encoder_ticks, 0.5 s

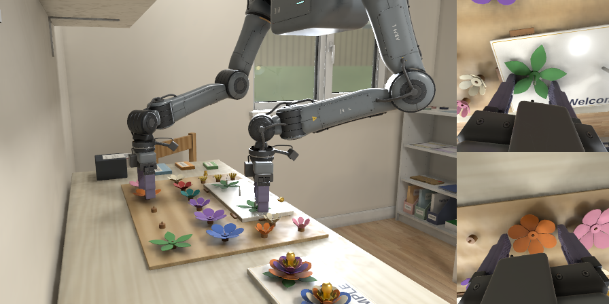R joints 19 -1 -16 60 -21 -78 32, 502 -117 37, 0 0 -100, 7 -100 0, 86. L joints -22 13 -33 106 9 -79 9, 229 116 35, 0 0 -100, -30 -95 0, 61. Torso joints 714. Base. Camera 657 1014 381, -34 -92 -20, -94 35 -1
2263,2033,1864,2736,1811,1155,2417,86,1793,2201,1676,3250,2148,1144,2147,61,714,0,0,2048

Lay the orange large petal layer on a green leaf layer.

2263,2033,1864,2736,1811,1155,2417,77,1793,2202,1675,3250,2148,1145,2147,73,714,0,0,2048
